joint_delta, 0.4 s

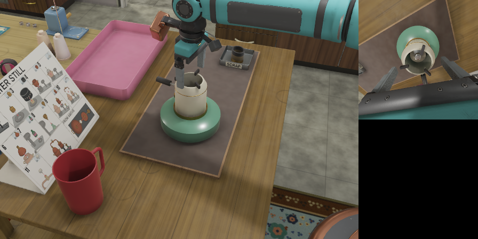R joints -23 12 85 0 83 2, 727 278 217, 1 0 -100, -35 94 0, 110. Base. Camera 58 835 857, 58 -44 -69, -61 -79 -1

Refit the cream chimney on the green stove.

R500501448500553500500 B500500500
